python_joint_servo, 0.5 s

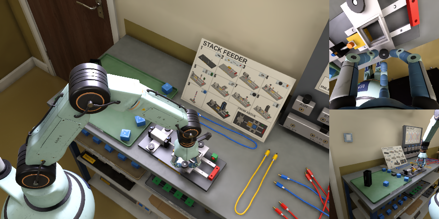R joints 44 27 104 5 45 99, 346 -342 990, 0 0 -100, -84 -55 0, 31, tips 0 -23 147, 20 12 147, -21 12 147. Torso joints 310. Base. Camera -181 -621 2104, 49 35 -80, 57 -82 -1
arm.servo_j([0.774, 0.472, 1.823, 0.088, 0.781, 1.727])
arm.gripper.move(0.031)
arm.move_thumb(0.000, -0.023, 0.147)
arm.move_index(0.020, 0.012, 0.147)
arm.move_middle(-0.021, 0.012, 0.147)
torso.move(0.310)
base.move(0.000, 0.000, 0.000)

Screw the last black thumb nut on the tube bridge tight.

arm.servo_j([0.775, 0.491, 1.831, 0.092, 0.753, 1.009])
